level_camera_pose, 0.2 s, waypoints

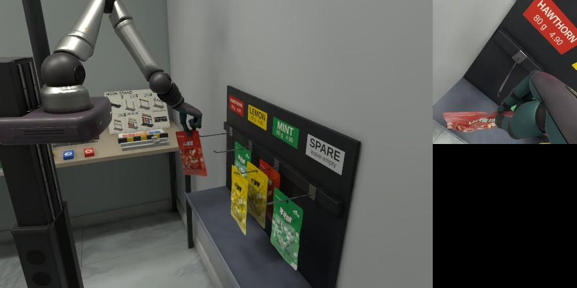R -101 395 1147, 0 100 0, 89 0 45, 0, tips 14 38 124, 17 53 126, 6 44 70, -10 40 62, -22 39 57. Camera 1522, 0 36 93, 100 0 0
R475599537500600500589500545000t500500500i500500500m500500500r500500500l500500500

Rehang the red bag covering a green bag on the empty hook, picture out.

R478599538500600500593500536000t502505499i501495499m500500501
